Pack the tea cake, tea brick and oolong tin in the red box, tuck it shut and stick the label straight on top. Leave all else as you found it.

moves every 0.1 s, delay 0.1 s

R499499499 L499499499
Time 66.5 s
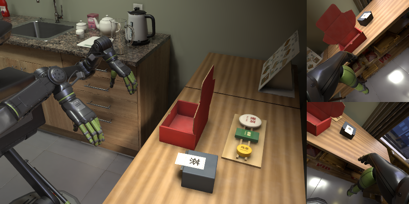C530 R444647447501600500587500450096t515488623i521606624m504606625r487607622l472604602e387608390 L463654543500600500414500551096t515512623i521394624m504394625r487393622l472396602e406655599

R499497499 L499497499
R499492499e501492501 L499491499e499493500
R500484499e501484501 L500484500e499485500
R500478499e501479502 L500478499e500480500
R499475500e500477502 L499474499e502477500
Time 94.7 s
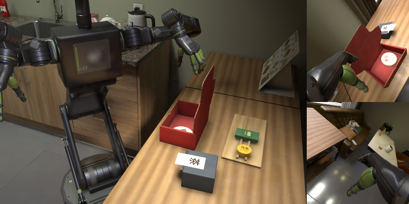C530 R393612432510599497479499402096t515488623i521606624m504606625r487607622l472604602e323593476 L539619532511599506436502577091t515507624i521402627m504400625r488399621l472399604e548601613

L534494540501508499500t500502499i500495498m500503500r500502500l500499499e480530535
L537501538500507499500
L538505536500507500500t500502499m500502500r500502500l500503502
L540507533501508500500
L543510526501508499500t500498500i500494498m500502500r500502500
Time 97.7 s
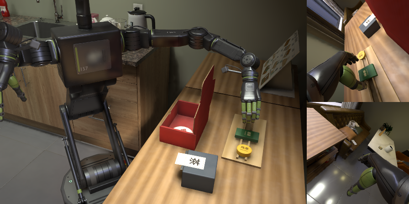C530 R393612432510599496479499402096t515488623i521606624m504606625r487607622l472604602e323593476 L597660496513599493526504596078t515500624i521406626m504406625r488405621l472404607e553603579

L505522490t501500500
L504524492t500501500i500501500l501501501
L503522495l501502501
L501520498l501501501
L500518500l500499500
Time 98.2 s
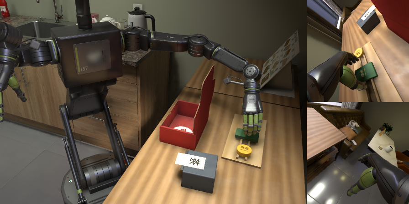C530 R393612432510599496479499402096t515488623i521606624m504606625r487607622l472604602e323593476 L600671491512599493527504596079t515500624i521407626m504406625r488406622l473406607e552610570

L500515501t500499500
L499511500
L499505500e499500496
hold
hold
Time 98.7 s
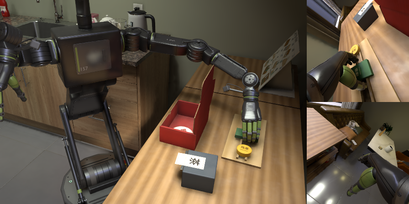C530 R393612432510599496479499402096t515488623i521606624m504606625r487607622l472604602e323593476 L600679491512599493527504596078t515500624i521407626m504406625r488406622l473405607e551614567

hold
Lt500494500i500505500m500506500r500505500l500504502
Lt500488500i500511500m500512500r500511500l500510502
Li500511500m500512500l500511502
Lt500489500i500511500m500512500r500511500l500511500
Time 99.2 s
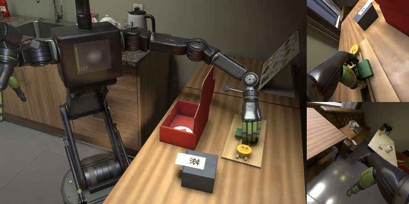C530 R393612432510599496479499402096t515488623i521606624m504606625r487607622l472604602e323593476 L600679491512599493527504596063t515492625i521414626m504414626r488413622l473413610e551613567

Lt500490500i500511500m500511500r500511500
Lt499500500i500499500m500500499r500505500
Lt500494499i500499499m500500499r500501499
Lt500487499i500501500m500500499r500501499
Lt500486499i500504500m500502500r500501499
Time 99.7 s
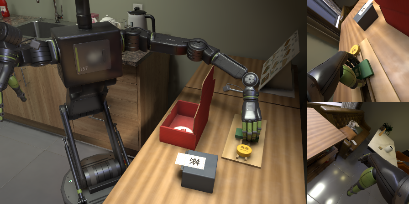C530 R393612432510599496479499402096t515488623i521606624m504606625r487607622l472604602e323593476 L600679491513599492527504596054t516488624i521420625m504419625r488421622l473421609e551613567

Lt499486498i500507499m500506499r500501500l500502500
Li500508499m500508499l500503500
Li500508499
hold
Lm500506499
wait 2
L498499501
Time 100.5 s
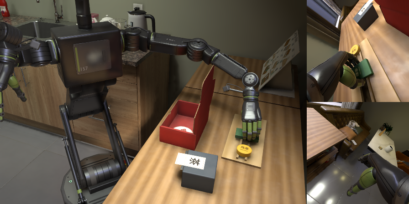C530 R393612432510599496479499402096t515488623i521606624m504606625r487607622l472604602e323593476 L600679491513599492527504596052t515487624i521421625m504419625r488421621l473424609e551613567

hold
L499499501501501500500
hold
L499499500500500500500
L499496501
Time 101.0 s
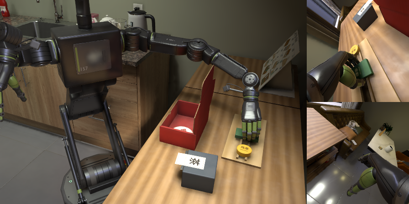C530 R393612432510599496479499402096t515488623i521606624m504606625r487607622l472604602e323593476 L600679491512599493528503596052t515487624i521421625m504419625r488421621l473424609e551613567

L499489502
L499477503
L499463504
L499456512500498500500
L500457526500494500500
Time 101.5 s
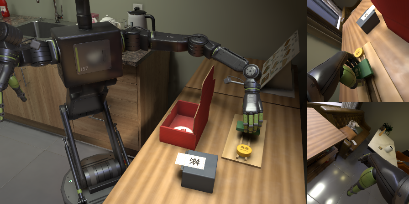C530 R393612432510599496479499402096t515488623i521606624m504606625r487607622l472604602e323593476 L600668492513599493527504596052t515487624i521421625m504419625r488421622l473424609e552609571

L503465538500491500500r500502500e502480545
L504473545501489500500
L504479549501487501500
L504480550501487501500
L504480550501487500500
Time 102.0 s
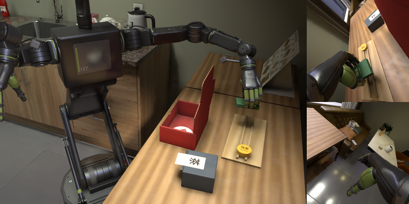C530 R393611433510599496479499402096t515488623i521606624m504606625r487607622l472604602e323593476 L602651518514599497505502600052t515487624i521421625m504419625r488422622l473424609e551601601

L502479549500487500500
L497478548500487500500
L490476547501488500500
L482474543501488500500
L473473538501489500500
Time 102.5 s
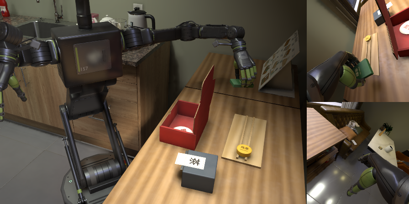C530 R393612433510599496479499402096t515488623i521606624m504606625r487607622l472604602e323593476 L600640542514599500483502598052t515487624i521421625m504419625r488422622l473424609e545608619

L467473534501491501500
L463473530501491501500e484519520
L460473526501491500500e486519515
L458473522500491500500
L455475512501490501500
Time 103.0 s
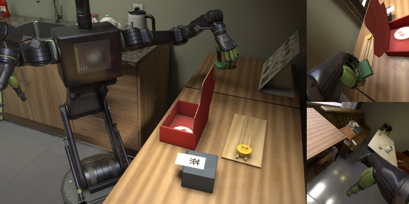C530 R393611433510599496479498402096t515488623i521606624m504606625r487607622l472604602e323593476 L581626559515599503464503593052t515487624i521421625m504419625r488422622l473424609e535619633

L452478498501491501500
L452483484501492501500
L455488472501493501500
L458492464501493501500
L460494461501493501500
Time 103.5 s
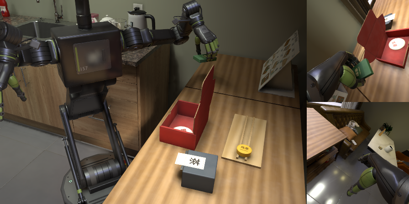C530 R393611433510599496479498402096t515488623i521606624m504606625r487607622l472604602e323593476 L557617553514599505449502586052t515487624i521421625m504419625r488422622l473424609e536617633

L463498461500493501500
L465505460500492501500
L470516460500490501500
L478526462499487501500e513476457
L485535464499485500500e511480457
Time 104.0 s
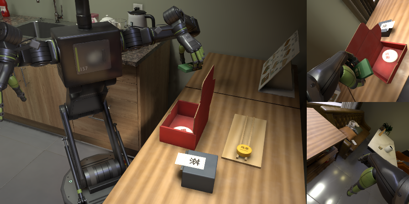C530 R393612433510599496479498402096t515488623i521606624m504606625r487607622l472604602e323593476 L538621531512599509435501576052t515487624i521421625m504419625r488422622l473424609e548601613

L491539467499484500500
L494542470500485501500
L495543471500485500500
L496541472499486500500
L496538474499487500500e499503456
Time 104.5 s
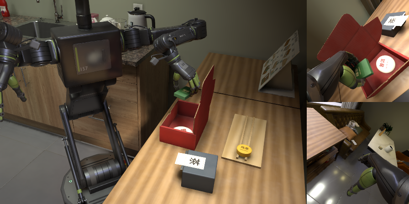C530 R393612432510599496479499402096t515488623i521606624m504606625r487607622l472604602e323593476 L534644514509599512416501554052t515487624i521421625m504419625r488422622l473424609e553595588

L496530479499489500500
L497520486499493500500
L498511494500496500500
hold
hold
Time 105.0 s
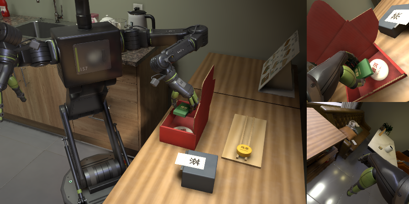C530 R393612432510599496479499402096t515488623i521606624m504606625r487607622l472604602e323593476 L532657505507599513409501541052t515487624i521421625m504419625r488422622l473424609e552598571

L500498501
hold
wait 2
L501499501
hold
hold
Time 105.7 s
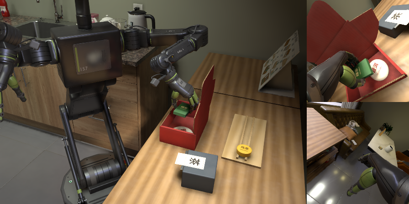C530 R393612432510599496479499402096t515488623i521606624m504606625r487607622l472604602e323593476 L533657505507599512409501541052t515487624i521421625m504419625r488422622l473424609e552598571

hold
L499499495499498500500
L498500488499497499500
L497508481500495499500
L496518478500494500500
L497529486t499487499i499507499m501506499
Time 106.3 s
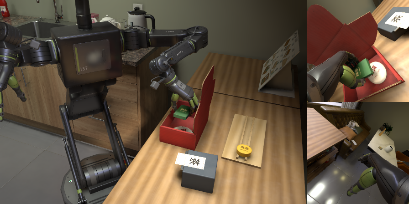C530 R393612432510599496479499402096t515488623i521606624m504606625r487607622l472604602e323593476 L532660498507599512407502536052t515487624i521421625m504419625r488422622l473424609e550600561

L499536496499499500500
L501531502e498513494
L500522502
L500514501
L500510501
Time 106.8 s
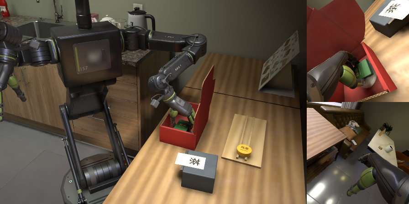C530 R393611432510599496479499402096t515488623i521606624m504606625r487607622l472604602e323592476 L531675496507599512406502534052t515487624i520421625m504419625r488422622l473424609e549605558

L500505501
hold
hold
hold
Lt500493500i500503500m500503500
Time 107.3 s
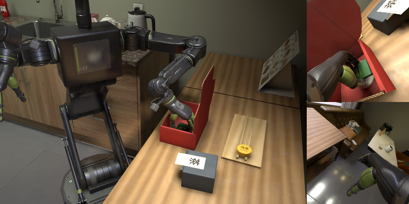C530 R393612432510599496479499402096t515488623i521606624m504606625r487607622l472604602e323592476 L531678496507599512406502534052t515487624i520421625m504419625r488422622l473424609e549607557

Lt501500500i500500501m500501500r500501500
Lt500502500i500498500m500498500r500498500l500498500
Lt500504500i500496500m500496500r500495500l500495500
Lt499509500i500490500m500490500r500488500l500488500
Lt500507500i500491500m500493500l501488500
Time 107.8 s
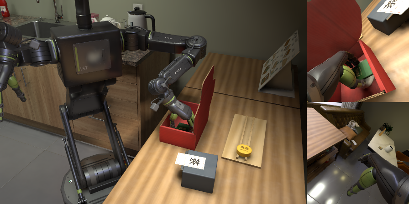C530 R393612432510599496479499402096t515488623i521606624m504606625r487607622l472604602e323592476 L531678496507599512406502534061t515492625i520416626m504415626r488417622l472418609e549607557

Li500494500l501492500
Lt500501500l501498500
Li501500500r500499500l499498500
Lt500499500
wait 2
L500493501
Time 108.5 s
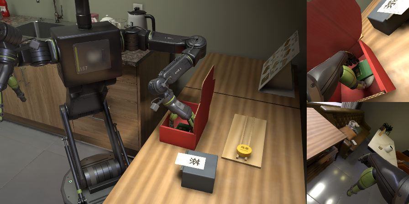C530 R393612432510599496479499402096t515488623i521606624m504606625r487607622l472604602e323592476 L531678496507599512406502534070t515496625i521411626m504411626r488410622l472410609e549607557

L500485501
L499473501
L498462503t500501500i500499500m500499500r500499500l500498499
L497455507e501477508
L495453512t500502500i500498500m500498500r500497500l500496499
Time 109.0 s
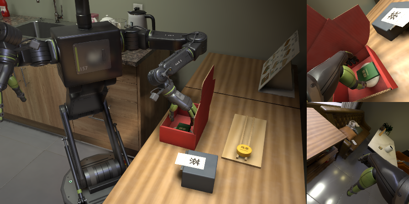C530 R393612432510599496479499402096t515488623i521606624m504606625r487607622l472604602e323592476 L531665496507599512406502534071t515496625i521410626m504410626r488410622l473410609e549603559

L493457518t500502500r500498500e501479513
L491465521t500502500i500498500m500498500r500498500e500474514
L493476518e498478510
L496486511e499487507
L498494505e499494502
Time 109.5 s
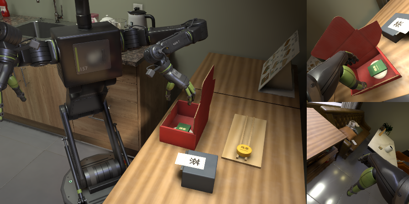C530 R393612432510599496479499402096t515488623i521606624m504606625r487607622l472604602e323593476 L527646505507599511406503534075t515498625i521408626m504408626r487407622l472406608e550590566

L500498502
hold
hold
hold
B500498504
B500496510
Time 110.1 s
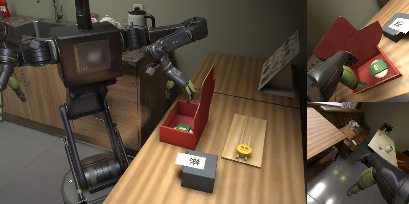C530 R393612432510599496479499402096t515488623i521606624m504606625r487607622l472604602e323593476 L527645505507599512406502534075t515498625i521408626m504408626r487407622l472406608e549588567

L499499501 B499493517
B499489523
B499486530
B499484537
B498481543
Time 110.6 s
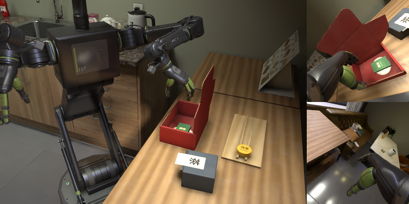C530 R400612428510599497488499401096t515488623i521606624m504606625r487607622l472604602e327593463 L527645513506599512403502526075t515498625i521408626m504408626r487407622l472406608e543588577

B498478548
B499476554
B499474560
B499472564
B499469568
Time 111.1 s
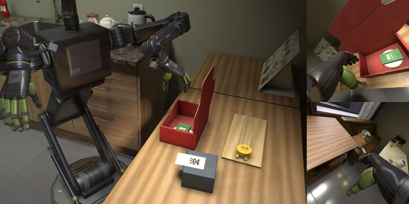C530 R417612421511599499508499400096t515488623i521606624m504606625r487607622l472604602e340593439 L524645530503599513400502505075t515498625i521408626m504408626r487407622l472406608e526588597

B499468571
B498467575
B498466577
B499464580
B499464582
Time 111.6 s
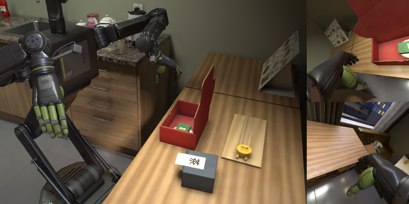C530 R440612417510599502533499406096t515488623i521606624m504606625r487607622l472604602e358593417 L516645549500599514402502480075t515498625i521408626m504408626r487407622l472406608e503588613

B499464582
B499463583
B499463583
B499464582
B499465580
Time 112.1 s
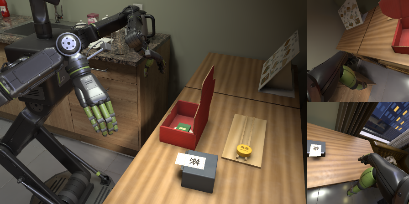C530 R469612420509599505561499421096t515488623i521606624m504606625r487607622l472604602e391593395 L499645569495599513413502450075t515498625i521408626m504408626r487407622l472406608e467588626

B499465579
B499466576
B499467573
B498469570
B498471565
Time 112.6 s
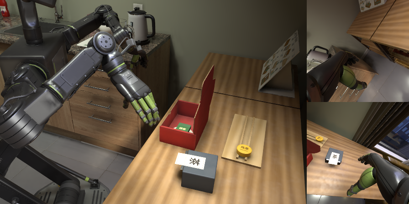C530 R494612431507599508582499443096t515488623i521606624m504606625r487607622l472604602e427593384 L479645583492599511432502427075t515498625i521408626m504408626r487407622l472406608e431588627

B499473560
B499476556
B499478551
B499480544
B499483538
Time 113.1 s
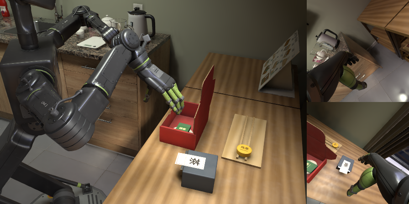C530 R510612444505599509593499463096t515488623i521606624m504606625r487607622l472604602e455593383 L461645589489599509450502413075t515498625i521408626m504408626r487407622l472406608e404588621

B499486533
B499488526
B499491519
B499495512
B500498506
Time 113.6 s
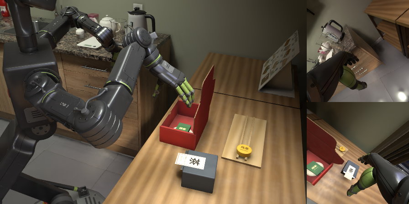C530 R517612452504599510596499474096t515488623i521606624m504606625r487607622l472604602e470593385 L452645590489599507461502408075t515498625i521408626m504408626r487407622l472406608e392588616

hold
hold
hold
hold
hold
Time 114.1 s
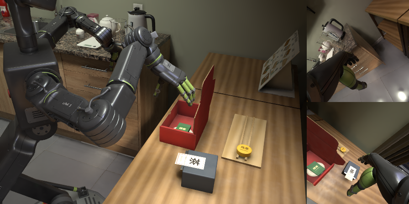C530 R518612453504599510597499475096t515488623i521606624m504606625r487607622l472604602e471593385 L451645590488599507462502408075t515498625i521408626m504408626r487407622l472406608e391588616

R499501500 L499502500
R499507500e500508500 L499508500e500508500
R499514500e500516500 L499514500e500516500
R499520500e500521500 L499520500e500521500
R499524500e500523500 L499524500e500523500
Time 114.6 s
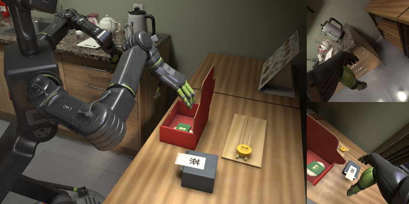C530 R518616453504599510597499475096t515488623i521606624m504606625r487607622l472604602e471596385 L451649590488599507462502408075t515498625i521408626m504408626r487407622l472406608e391592616

R498525500e500524499 L499525500e501524500
R499521500e500521500 L499521500e500522500
R499520500e500521500 L499520500e500521500
R499519500e500521500 L499520500e500521500
R499518500e500520500 L499519500e500521500
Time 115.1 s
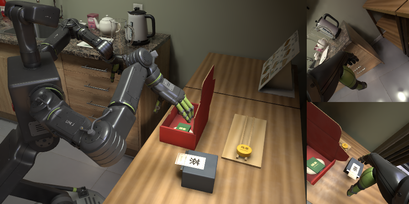C530 R518630453504599510597499475096t515488623i521606624m504606625r487607622l472604602e471611385 L451664590488599507462502408075t515498625i521408626m504408626r487407622l472406608e391607616

R499519500e500520500 L499520500e500521500
R498520500e500521500 L498520500e500521500
R499519500e500521500 L499519500e499520500
R499518500e501520501 L499519500e499520500
R499517501e501520501 L499518500e500520500
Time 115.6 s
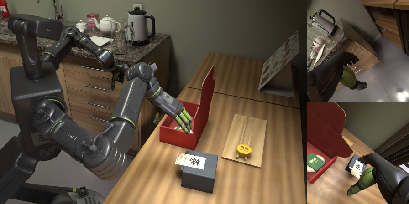C530 R518640453504599510597499475096t515488623i521606624m504606625r487607622l472604602e471620385 L451674590489599507462502408075t515498625i521408626m504408626r487407622l472406608e391616616

R499514501e501518501 L499514500e499517500
R499508500e501512501 L499508501e499511500
hold
L500499500
hold
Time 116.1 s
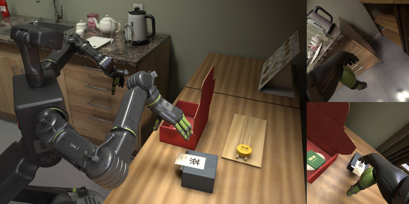C530 R518646453504599510597499475096t515488623i521606624m504606625r487607622l472604602e471628385 L451680590488599507462502408075t515498625i521408626m504408626r487407622l472406608e391623616

L499500500
hold
R501500499500499500500
R506500497500498500500
R515502493501496500500
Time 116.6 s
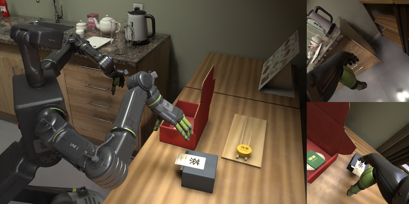C530 R518647453504599510597499476096t515488623i521606624m504606625r487607622l472604602e471628385 L451680590489599507462502408075t515498625i521408626m504408626r487407622l472406608e391623616

R526505488502492500500
R535507484502489499500
R541508482502488499500
R544508481503487499500
R545508481503487499500
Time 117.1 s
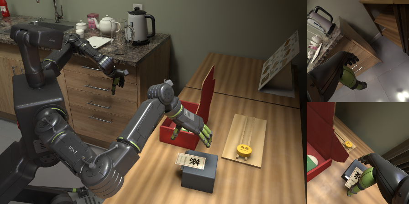C530 R539651444501599514600500496096t515488623i521606624m504606625r487607622l472604602e468632382 L451680590489599507462502408075t515498625i521408626m504408626r487407622l472406608e391623616

R545508484502486499500
R545508492502486499500
R544506500502489498500t500503501i500499500m500499500r500497500l500498501
R539504508501496497500t500511503i500494502m500497501
R534503516501501497500t500505501i500495501m500495500r500495500l500497502e520492525
